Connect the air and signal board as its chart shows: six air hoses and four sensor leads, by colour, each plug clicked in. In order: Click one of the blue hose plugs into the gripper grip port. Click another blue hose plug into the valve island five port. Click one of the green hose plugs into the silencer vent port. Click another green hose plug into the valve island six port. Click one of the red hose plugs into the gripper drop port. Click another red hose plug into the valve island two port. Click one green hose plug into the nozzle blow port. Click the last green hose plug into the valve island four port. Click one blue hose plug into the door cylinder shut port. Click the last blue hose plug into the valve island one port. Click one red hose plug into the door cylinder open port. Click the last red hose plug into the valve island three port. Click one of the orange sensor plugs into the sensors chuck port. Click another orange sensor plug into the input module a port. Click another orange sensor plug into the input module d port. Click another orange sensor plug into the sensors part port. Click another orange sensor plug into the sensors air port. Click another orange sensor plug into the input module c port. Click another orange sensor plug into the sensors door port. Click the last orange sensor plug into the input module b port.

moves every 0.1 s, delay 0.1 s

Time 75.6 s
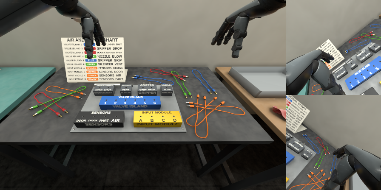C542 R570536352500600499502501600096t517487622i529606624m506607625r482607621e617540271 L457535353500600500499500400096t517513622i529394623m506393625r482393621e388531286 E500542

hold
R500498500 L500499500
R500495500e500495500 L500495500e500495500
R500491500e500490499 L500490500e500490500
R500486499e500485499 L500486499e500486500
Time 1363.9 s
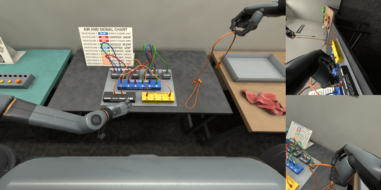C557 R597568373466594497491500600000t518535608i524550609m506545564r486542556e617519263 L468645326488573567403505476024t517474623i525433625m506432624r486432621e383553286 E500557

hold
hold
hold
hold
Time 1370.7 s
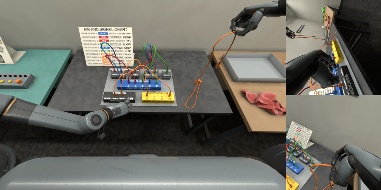C557 R597568373466594497491500600000t518535608i524550609m506545564r486542556e617519263 L468645326488573567403505476024t517474623i525433625m506432624r486432621e383553286 E500557

hold
hold
hold
hold
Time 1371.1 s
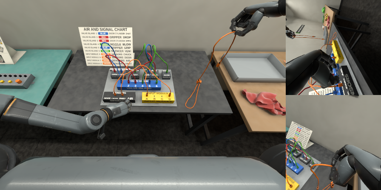C557 R597568373466594497491500600000t518535608i524550609m506545564r486542556e617519263 L468645326488573567403505476024t517474623i525433625m506432624r486432621e383553286 E500557

hold
hold
hold
hold
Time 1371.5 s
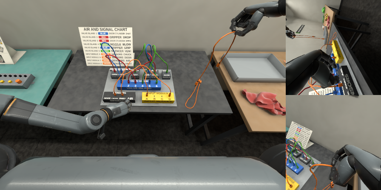C557 R597568373466594497491500600000t518535608i524550609m506545564r486542556e617519263 L468645326488573567403505476024t517474623i525433625m506432624r486432621e383553286 E500557

hold
hold
hold
hold
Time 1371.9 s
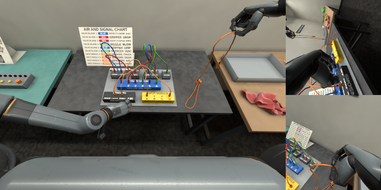C557 R597568373466594497491500600000t518535608i524550609m506545564r486542556e617519263 L468645326488573567403505476024t517474623i525433625m506432624r486432621e383553286 E500557

hold
hold
hold
hold
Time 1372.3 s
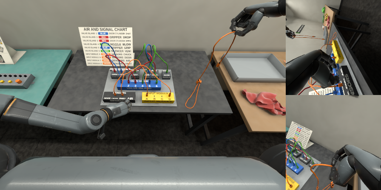C557 R597568373466594497491500600000t518535608i524550609m506545564r486542556e617519263 L468645326488573567403505476024t517474623i525433625m506432624r486432621e383553286 E500557

hold
hold
hold
hold
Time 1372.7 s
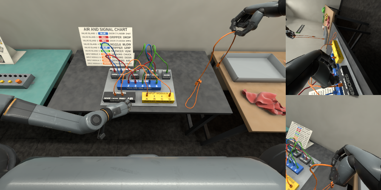C557 R597568373466594497491500600000t518535608i524550609m506545564r486542556e617519263 L468645326488573567403505476024t517473623i525433625m506432624r486432621e383553286 E500557

hold
hold
hold
hold
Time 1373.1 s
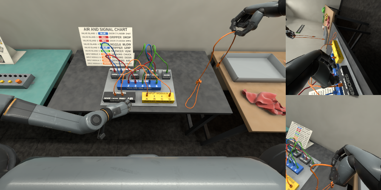C557 R597568373466594497491500600000t518535608i524550609m506545564r486542556e617519263 L468645326488573567403505476024t517474623i525433625m506432624r486432621e383553286 E500557

hold
hold
hold
hold
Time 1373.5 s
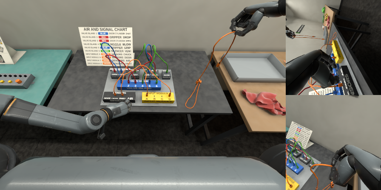C557 R597568373466594497491500600000t518535608i524550609m506545564r486542556e617519263 L468645326488573567403505476024t517474623i525433625m506432624r486432621e383553286 E500557

hold
hold
hold
hold
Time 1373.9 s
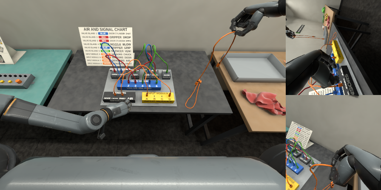C557 R597568373466594497491500600000t518535608i524550609m506545564r486542556e617519263 L468645326488573567403505476024t517474623i525433625m506432624r486432621e383553286 E500557

hold
hold
hold
R491488507507499503500
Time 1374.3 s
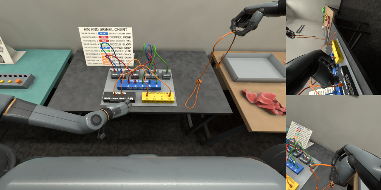C557 R597568373466594497491500600000t518535608i524550609m506545564r486542556e617519263 L468645326488573567403505476024t517474623i525433625m506432624r486432621e383553286 E500557

R483477513513497506500
R483473514515497507500
R485473513515499508500
R487472513515500507500
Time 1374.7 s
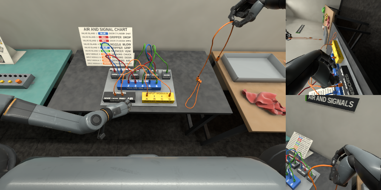C557 R590558379458590513489481598000t518535608i524550609m506545564r486542556e617520262 L468645326488573567403505476024t517474623i525433625m506432624r486432621e383553286 E500557

R490473512515501506500
R493473510514502506500
R495474509513503506500
R497475509512504506500
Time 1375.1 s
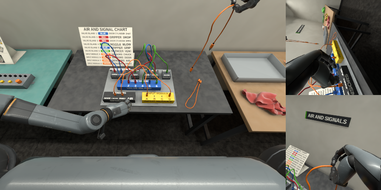C557 R586546385451581532493460591000t518535608i524550609m506545564r486542556e618521260 L468645326488573567403505476024t517474623i525433625m506432624r486432621e383553286 E500557

R499476508511505506500
R501479507509506505500
R503480506508506504500
R505482505508507504500
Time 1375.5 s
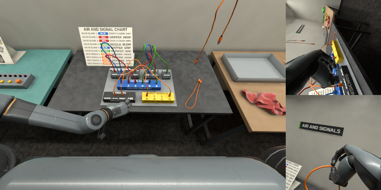C557 R586536389448571547504446584000t518535608i524550609m506545564r486542556e619522259 L468645326488573567403505476024t517474623i525433625m506432624r486432621e383553286 E500557

R506484505507507504500
R507486504505507504500
R508489503504508503500
R509491502503508503500
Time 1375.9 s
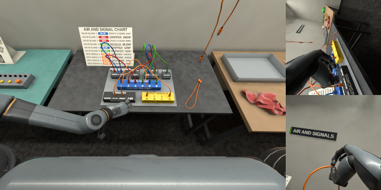C557 R589529392450563559516439578000t518535608i524550609m506545564r486542556e620523257 L468645326488573567403505476024t517474623i525433625m506432624r486432621e383553286 E500557

R508494501501508503500
R509497500500508502500
R508499499499508502500
R507502499498507502500
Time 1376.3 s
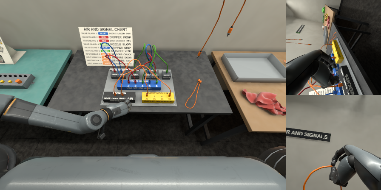C557 R594527392456561566527439575000t517535608i524550609m506545564r486542556e620523255 L468645326488573567403505476024t517474623i525433625m506432624r486432621e383553286 E500557

R506503498497506501500
R508502498497506500500
R508505496495507500500e499495493
R505514494492506500500e502503493
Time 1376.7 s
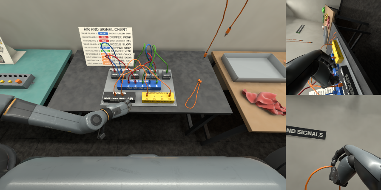C557 R597527392461562568536442573000t517535608i524550609m506545564r486542556e619519253 L468645326488573567403505476024t517474623i525433625m506432624r486432621e383553286 E500557

R503524492489505500500e503506494
R501520491490504499500
R501518490490503499500
R498518488489502499500
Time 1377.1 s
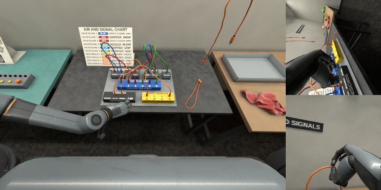C557 R598536388465571561541453578000t517535608i524550609m506545564r486542556e620521251 L468645326488573567403505476024t517474623i525433625m506432624r486432621e383553286 E500557

R496520487488502499500
R494521485488500498500
R493522483488499498500
R492522481487498498500
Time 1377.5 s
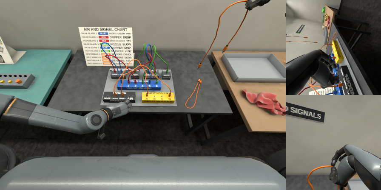C557 R597545381467581548541467585000t517535608i524550609m506545564r486542556e620522249 L468645326488573567403505476024t517474623i525433625m506432624r486432621e383553286 E500557

R490522480486497498500
R488522478486496498500
R487522476486495499500
R486522473485493499500
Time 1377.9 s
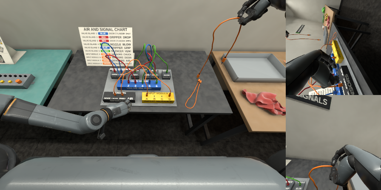C557 R592556371467590529536484592000t517535608i524550609m506545564r486542556e621524247 L468645326488573567403505476024t517474623i525433625m506432624r486432621e383553286 E500557

R485521472485492498500
R489514480489494498500
R496506492
hold
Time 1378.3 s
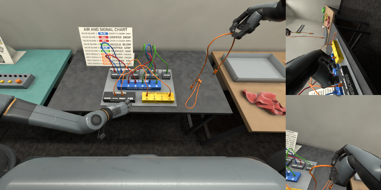C557 R586563361467594510527500596000t517535608i524550609m506545564r486542556e621526245 L468645326488573567403505476024t517474623i525433625m506432624r486432621e383553286 E500557

R500499500
R500499500
hold
hold
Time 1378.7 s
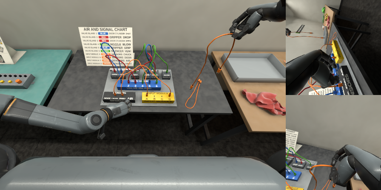C557 R586563361467594509527500596000t517535608i524550609m506545564r486542556e621526245 L468645326488573567403505476024t517474623i525433625m506432624r486432621e383553286 E500557

hold
hold
hold
hold
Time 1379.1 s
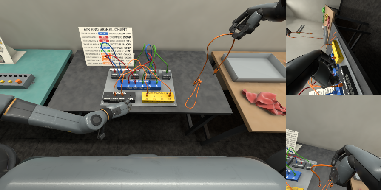C557 R586563361467594509527500596000t517535608i524550609m506545564r486542556e621526245 L468645326488573567403505476024t517474623i525433625m506432624r486432621e383553286 E500557

hold
hold
hold
hold
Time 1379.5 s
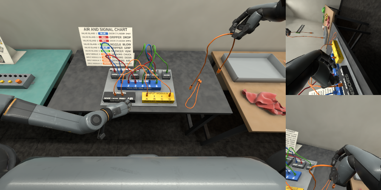C557 R586563361467594509527500596000t517535608i524550609m506545564r486542556e621526245 L468645326488573567403505476024t517474623i525433625m506432624r486432621e383553286 E500557

hold
hold
hold
hold
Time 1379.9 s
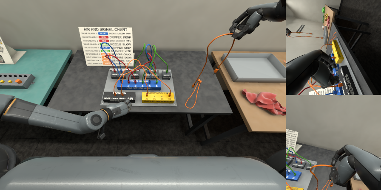C557 R586563361467594509527500596000t517535608i524550609m506545564r486542556e621526245 L468645326488573567403505476024t517474623i525433625m506432624r486432621e383553286 E500557

hold
hold
hold
hold
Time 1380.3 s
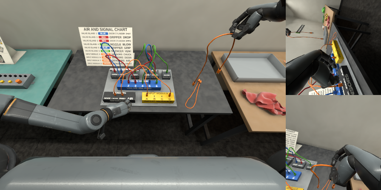C557 R586563361467594509527500596000t517535608i524550609m506545564r486542556e621526245 L468645326488573567403505476024t517474623i525433625m506432624r486432621e383553286 E500557

hold
hold
hold
hold
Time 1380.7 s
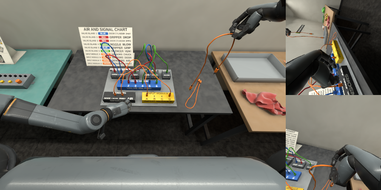C557 R586563361467594509527500596000t517535608i524550609m506545564r486542556e621526245 L468645326488573567403505476024t517474623i525433625m506432624r486432621e383553286 E500557

hold
hold
hold
hold
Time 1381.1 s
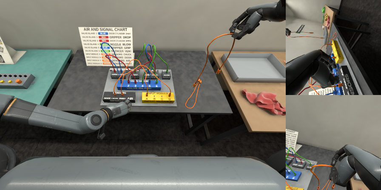C557 R586563361467594509527500596000t517535608i524550609m506545564r486542556e621526245 L468645326488573567403505476024t517474623i525433625m506432624r486432621e383553286 E500557

hold
hold
hold
hold
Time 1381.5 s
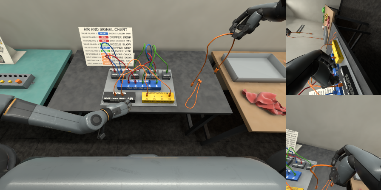C557 R586563361467594509527500596000t517535608i524550609m506545564r486542556e621526245 L468645326488573567403505476024t517474623i525433625m506432624r486432621e383553286 E500557

hold
hold
hold
hold
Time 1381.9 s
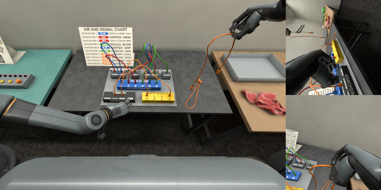C557 R586563361467594509527500596000t517535608i524550609m506545564r486542556e621526245 L468645326488573567403505476024t517474623i525433625m506432624r486432621e383553286 E500557

hold
hold
hold
hold
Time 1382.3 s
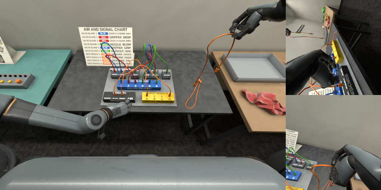C557 R586563361467594509527500596000t517535608i524550609m506545564r486542556e621526245 L468645326488573567403505476024t517474623i525433625m506432624r486432621e383553286 E500557

hold
hold
hold
hold
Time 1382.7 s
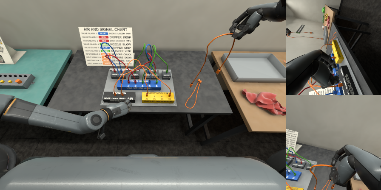C557 R586563361467594509527500596000t517535608i524550609m506545564r486542556e621526245 L468645326488573567403505476024t517474623i525433625m506432624r486432621e383553286 E500557

hold
hold
hold
hold
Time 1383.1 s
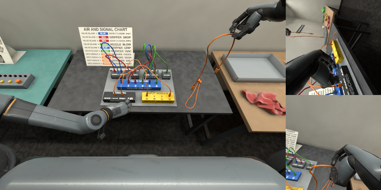C557 R586563361467594509527500596000t517535608i524550609m506545564r486542556e621526245 L468645326488573567403505476024t517474623i525433625m506432624r486432621e383553286 E500557

hold
hold
hold
hold
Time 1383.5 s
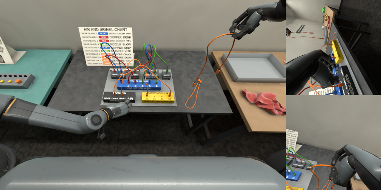C557 R586563361467594509527500596000t517535608i524550609m506545564r486542556e621526245 L468645326488573567403505476024t517474623i525433625m506432624r486432621e383553286 E500557

hold
hold
hold
hold
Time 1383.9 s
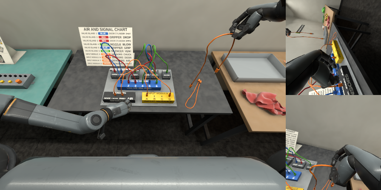C557 R586563361467594509527500596000t517535608i524550609m506545564r486542556e621526245 L468645326488573567403505476024t517474623i525433625m506432624r486432621e383553286 E500557

hold
hold
hold
hold
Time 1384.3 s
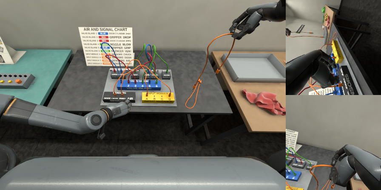C557 R586563361467594509527500596000t517535608i524550609m506545564r486542556e621526245 L468645326488573567403505476024t517474623i525433625m506432624r486432621e383553286 E500557

hold
hold
hold
hold
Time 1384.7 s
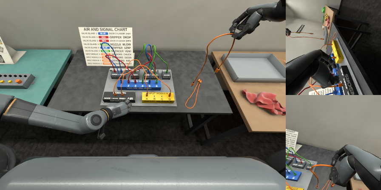C557 R586563361467594509527500596000t517535608i524550609m506545564r486542556e621526245 L468645326488573567403505476024t517474623i525433625m506432624r486432621e383553286 E500557

hold
hold
hold
hold
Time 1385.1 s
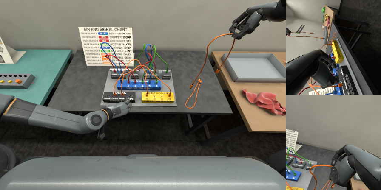C557 R586563361467594509527500596000t517535608i524550609m506545564r486542556e621526245 L468645326488573567403505476024t517474623i525433625m506432624r486432621e383553286 E500557

hold
hold
hold
hold
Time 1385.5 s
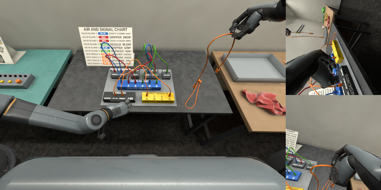C557 R586563361467594509527500596000t517535608i524550609m506545564r486542556e621526245 L468645326488573567403505476024t517474623i525433625m506432624r486432621e383553286 E500557

hold
hold
hold
hold
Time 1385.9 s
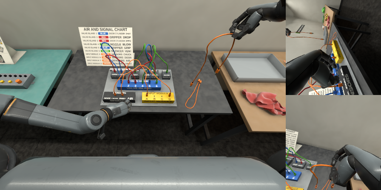C557 R586563361467594509527500596000t517535608i524550609m506545564r486542556e621526245 L468645326488573567403505476024t517474623i525433625m506432624r486432621e383553286 E500557

hold
hold
hold
hold
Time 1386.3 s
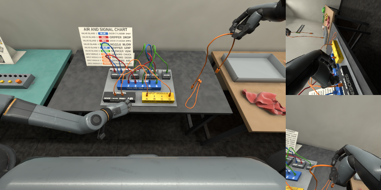C557 R586563361467594509527500596000t517535608i524550609m506545564r486542556e621526245 L468645326488573567403505476024t517474623i525433625m506432624r486432621e383553286 E500557

hold
hold
hold
hold
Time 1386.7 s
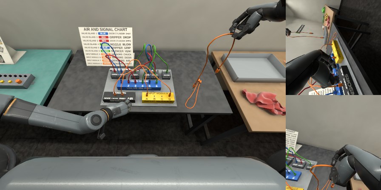C557 R586563361467594509527500596000t517535608i524550609m506545564r486542556e621526245 L468645326488573567403505476024t517474623i525433625m506432624r486432621e383553286 E500557

hold
hold
hold
hold
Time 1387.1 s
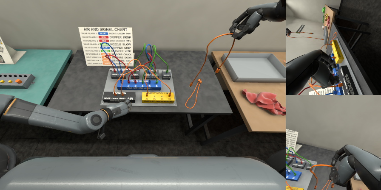C557 R586563361467594509527500596000t517535608i524550609m506545564r486542556e621526245 L468645326488573567403505476024t517474623i525433625m506432624r486432621e383553286 E500557

hold
hold
hold
hold
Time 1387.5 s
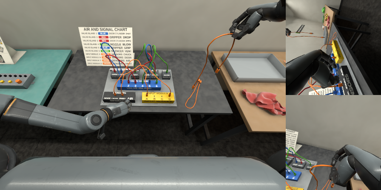C557 R586563361467594509527500596000t517535608i524550609m506545564r486542556e621526245 L468645326488573567403505476024t517474623i525433625m506432624r486432621e383553286 E500557

hold
hold
hold
hold
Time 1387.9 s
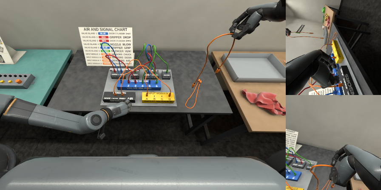C557 R586563361467594509527500596000t517535608i524550609m506545564r486542556e621526245 L468645326488573567403505476024t517474623i525433625m506432624r486432621e383553286 E500557

hold
hold
hold
hold
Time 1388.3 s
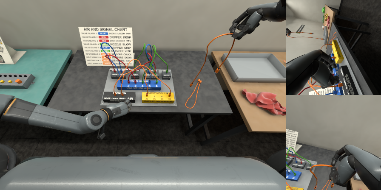C557 R586563361467594509527500596000t517535608i524550609m506545564r486542556e621526245 L468645326488573567403505476024t517474623i525433625m506432624r486432621e383553286 E500557

hold
hold
hold
hold
